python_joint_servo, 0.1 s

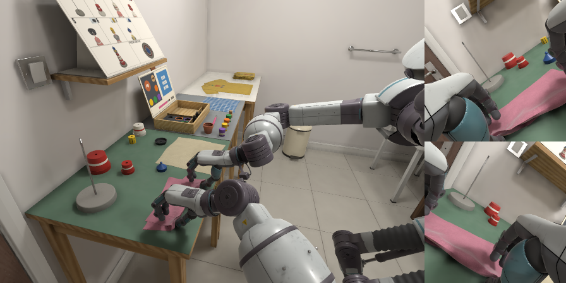R joints 106 23 -80 110 14 -95 84, 794 68 830, 37 -4 -93, 92 -11 37, 30, tips 21 33 153, 30 83 154, 6 83 155. L joints 76 53 -40 115 29 -61 44, 821 252 829, 37 -5 -93, -92 11 -37, 29, tips 21 -34 153, 30 -83 154, 6 -83 155. Torso joints 284. Base. Camera 611 691 1359, 19 -85 -49, -97 -24 3
right.servo_j([1.855, 0.399, -1.402, 1.922, 0.251, -1.660, 1.466])
right.gripper.move(0.030)
right.move_thumb(0.021, 0.033, 0.153)
right.move_index(0.030, 0.083, 0.154)
right.move_middle(0.006, 0.083, 0.155)
left.servo_j([1.333, 0.931, -0.698, 2.015, 0.510, -1.065, 0.773])
left.gripper.move(0.029)
left.move_thumb(0.021, -0.034, 0.153)
left.move_index(0.030, -0.083, 0.154)
left.move_middle(0.006, -0.083, 0.155)
torso.move(0.284)
base.move(0.000, 0.000, 0.000)

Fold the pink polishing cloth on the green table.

right.servo_j([1.864, 0.398, -1.383, 1.932, 0.280, -1.679, 1.452])
right.gripper.move(0.033)
right.move_thumb(0.021, 0.030, 0.153)
left.servo_j([1.355, 0.934, -0.698, 2.025, 0.538, -1.101, 0.761])
left.gripper.move(0.034)
left.move_thumb(0.021, -0.029, 0.154)
left.move_index(0.030, -0.084, 0.154)
left.move_middle(0.006, -0.084, 0.155)
